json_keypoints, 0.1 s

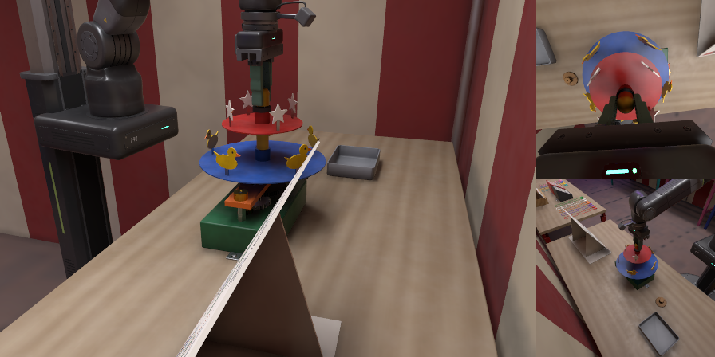R 585 -162 253, 0 0 -100, 7 -100 0, 29. Base. Camera 959 -911 426, -40 83 -38, 90 43 -1
{"arm": {"points": [585.1, -162.3, 373.0, 583.4, -137.8, 253.1, 586.7, -186.2, 252.9]}, "base": [0.0, 0.0, 0.000]}

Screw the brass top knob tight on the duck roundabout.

{"arm": {"points": [585.4, -162.3, 373.2, 582.9, -130.9, 253.3, 587.6, -193.2, 253.2]}}
